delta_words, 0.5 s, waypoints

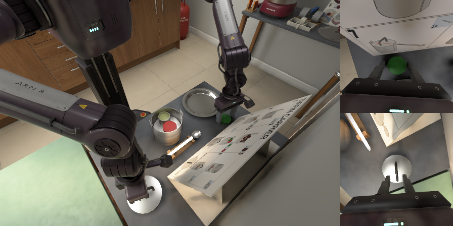R -102 522 133, 0 100 0, 32 0 -95, 34. L 234 596 442, 6 99 -11, -90 0 -44, 66. Camera 612, -2 78 62, 100 3 0

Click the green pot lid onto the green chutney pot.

R right 0 tipaway 0 L down 2 tipaway 0 close 40
